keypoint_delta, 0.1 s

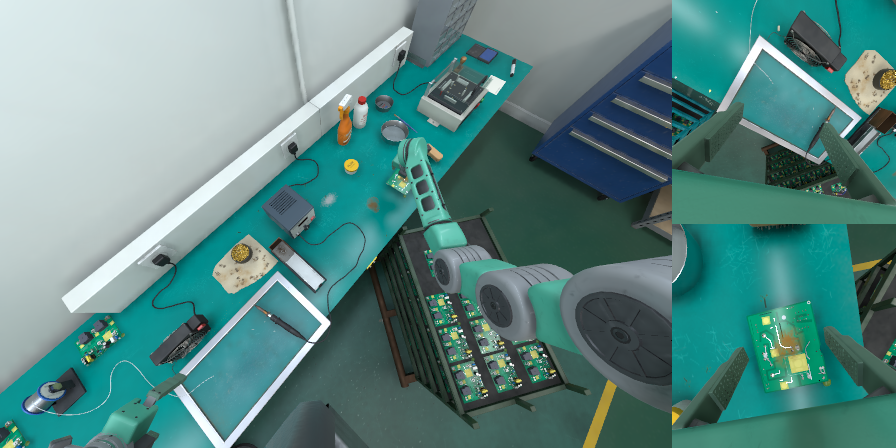R 294 797 535, 22 93 30, 80 0 -60, 103. L -366 589 -193, -6 99 13, 36 -10 93, 104. Base. Camera 1601, 0 93 36, 100 0 0

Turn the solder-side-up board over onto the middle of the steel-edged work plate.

R500511499500501501500501501 L500500500 B500500500
